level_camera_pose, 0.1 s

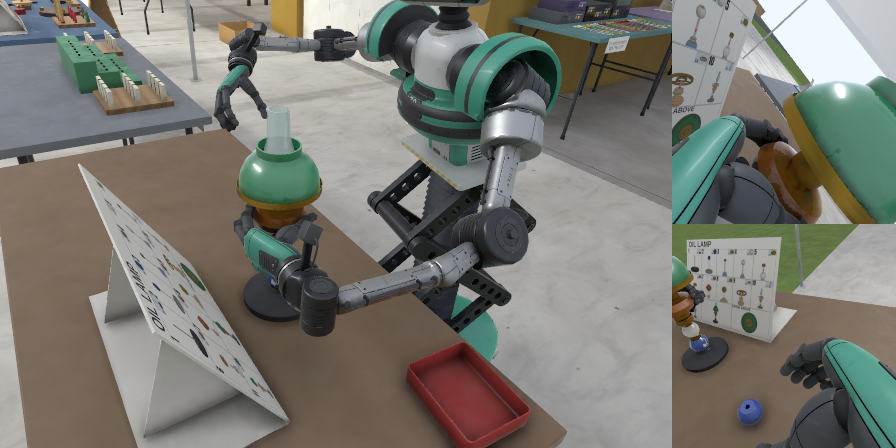R -185 414 1077, 50 72 -49, -70 0 -71, 72, tips 15 3 124, 21 90 125, 4 90 125, -12 91 122, -27 92 108. L -74 433 684, 15 1 99, 99 -1 -15, 89, tips 16 8 124, 24 -96 126, 6 -95 125, -10 -41 66, -21 -39 59. Base. Camera 618, 3 55 84, 100 -5 0
R454604519550572451430500429072t500500500i500500500m500500500r500500500l500500500 L481608421515501599599499485089t500500500i500500500m500500500r500500500l500500500 B500500500

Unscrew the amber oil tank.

R454603519550572451430500429072m500499500 L482609421484501599599500516070t499484503i500506500m500507500r500500497l501500497
